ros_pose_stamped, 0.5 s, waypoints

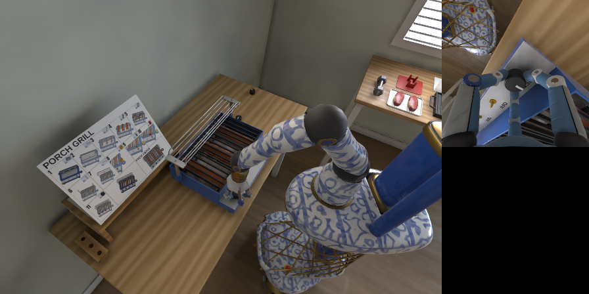R 425 -12 104, -1 -5 -100, 91 -41 1, 30, tips 0 -22 145, 17 14 145, -23 11 146. Base. Camera 500 485 1020, 0 -63 -77, -100 -4 3
pose: {position: {x: 0.4249, y: -0.0117, z: 0.1036}, orientation: {x: 0.839, y: 0.544, z: -0.019, w: 0.017}}
gripper: {position: 0.0302}
thumb: {thumb_x: 0.0000, thumb_y: -0.0220, thumb_z: 0.1451}
index: {index_x: 0.0165, index_y: 0.0141, index_z: 0.1449}
middle: {middle_x: -0.0230, middle_y: 0.0111, middle_z: 0.1458}
base: {forward: 0.0000, left: 0.0000, turn_left: 0.000}

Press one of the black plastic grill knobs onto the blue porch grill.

pose: {position: {x: 0.4239, y: -0.0124, z: 0.0992}, orientation: {x: 0.839, y: 0.544, z: -0.021, w: 0.016}}
gripper: {position: 0.0176}
thumb: {thumb_x: 0.0000, thumb_y: -0.0232, thumb_z: 0.1452}
index: {index_x: 0.0170, index_y: 0.0148, index_z: 0.1450}
middle: {middle_x: -0.0237, middle_y: 0.0115, middle_z: 0.1458}
base: {forward: -0.0003, left: -0.0003, turn_left: 0.000}
